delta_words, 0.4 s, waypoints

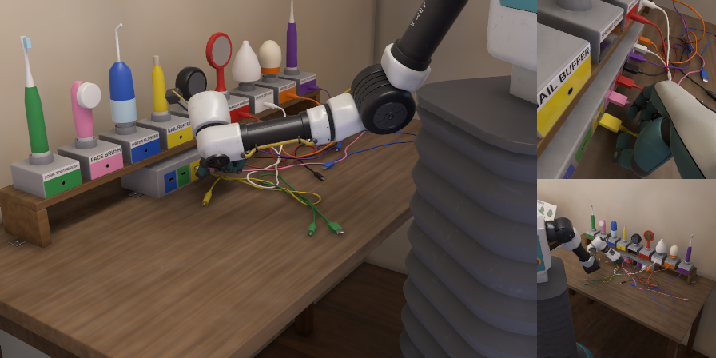R -126 509 1282, -33 91 24, 57 0 82, 10, tips 18 29 106, 17 66 108, 6 43 74, -10 40 66, -21 40 59. Base. Camera 533, 0 38 93, 100 1 0

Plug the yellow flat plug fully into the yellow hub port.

R left 2 down 6 near 2 close 7t500504500i501495500m500500500r500500500l500499501 B500500500
